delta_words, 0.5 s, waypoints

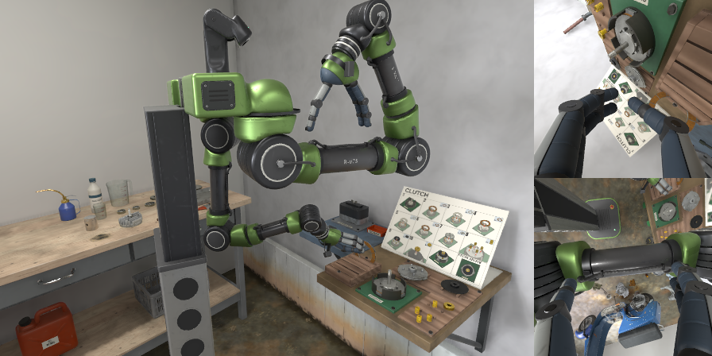R 164 89 777, 0 100 0, 94 0 35, 126, tips 0 -75 146, 12 74 147, -12 74 147. L 320 594 1106, 91 41 -8, -26 69 67, 13, tips 0 16 145, 12 -15 147, -12 -15 147. Base. Camera 1576, -1 27 96, 100 4 0

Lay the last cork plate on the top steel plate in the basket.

R right 0 tipaway 0 L right 12 up 4 away 61 tipaway 20 cw 31 tipleft 2 close 1t500500500i500500500m500500500 B500500500
